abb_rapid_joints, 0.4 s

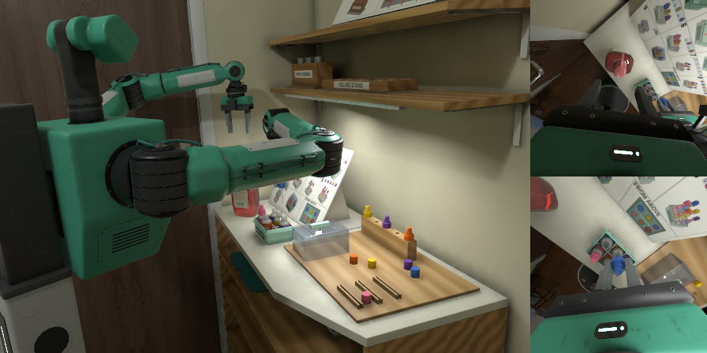R joints 88 10 -82 73 -94 97 -147, 657 13 972, -1 -1 -100, 49 -87 0, 24. L joints 114 34 -103 72 109 -96 -124, 699 253 1128, 1 -1 -100, 33 -94 1, 64. Torso joints 595. Base. Camera -315 -936 1347, 67 70 -25, 71 -70 -6
T_ROB_R: MoveAbsJ [87.5,10.5,-81.6,73.4,-94.4,97.4,-147.1], vmax, fine, tool0;
T_ROB_R: g_MoveTo 23.6;
T_ROB_L: MoveAbsJ [114.1,33.8,-103.4,71.6,108.6,-96.0,-124.0], vmax, fine, tool0;
T_ROB_L: g_MoveTo 63.9;
Set_torso [595.0];
Set_base [0.0,0.0,0.0];

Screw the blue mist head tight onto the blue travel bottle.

T_ROB_R: MoveAbsJ [87.2,6.5,-82.4,71.2,-94.7,96.0,-158.8], vmax, fine, tool0;
T_ROB_R: g_MoveTo 0.4;
